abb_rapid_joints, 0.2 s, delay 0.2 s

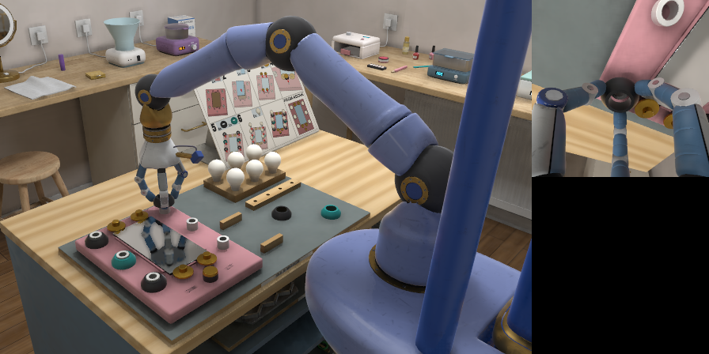R joints -1 55 21 69 -20 61 -64, 603 129 77, -1 0 -100, 4 100 0, 40, tips 0 -28 146, 24 14 145, -25 14 145. Torso joints 572. Base. Camera -315 753 696, 61 -64 -46, -72 -69 1
MoveAbsJ [-1.0,54.9,21.4,69.4,-19.9,60.8,-63.5], vmax, fine, tool0;
g_MoveTo 39.6;
Set_thumb [0.0,-27.6,145.7];
Set_index [23.9,14.0,145.3];
Set_middle [-24.6,13.7,145.4];
Set_torso [571.6];
Set_base [0.0,0.0,0.0];

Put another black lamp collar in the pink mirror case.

MoveAbsJ [-1.1,55.4,21.3,69.7,-20.0,60.0,-63.4], vmax, fine, tool0;
g_MoveTo 24.9;
Set_thumb [0.0,-11.9,139.7];
Set_index [5.8,1.2,136.3];
Set_middle [-5.9,1.8,136.4];
Set_base [0.1,0.1,0.0];
